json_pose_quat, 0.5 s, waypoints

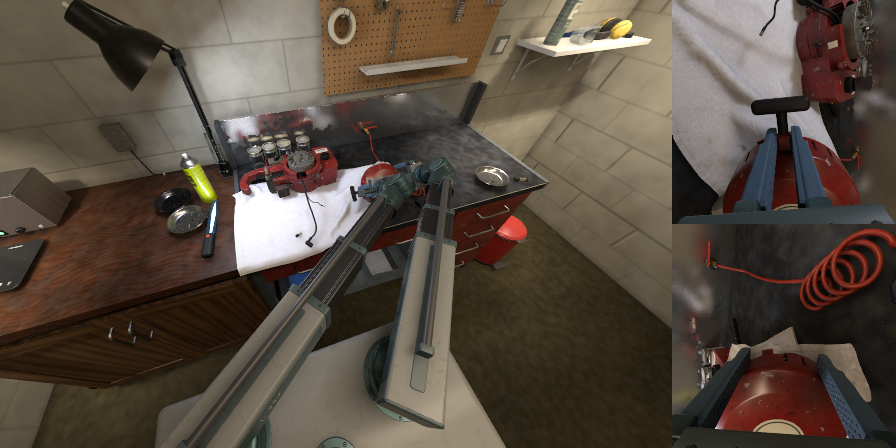R 664 -511 137, 74 9 -67, -65 -15 -74, 80. L 638 -337 137, 74 13 -67, 67 4 74, 16. Camera 35 -27 753, 60 -20 -77, -32 -95 0
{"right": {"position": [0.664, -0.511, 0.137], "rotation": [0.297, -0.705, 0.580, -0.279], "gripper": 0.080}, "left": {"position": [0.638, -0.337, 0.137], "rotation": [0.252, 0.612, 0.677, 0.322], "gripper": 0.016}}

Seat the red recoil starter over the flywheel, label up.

{"right": {"position": [0.645, -0.511, 0.137], "rotation": [0.301, -0.710, 0.574, -0.276]}, "left": {"position": [0.619, -0.354, 0.138], "rotation": [0.262, 0.619, 0.670, 0.315], "gripper": 0.000}}
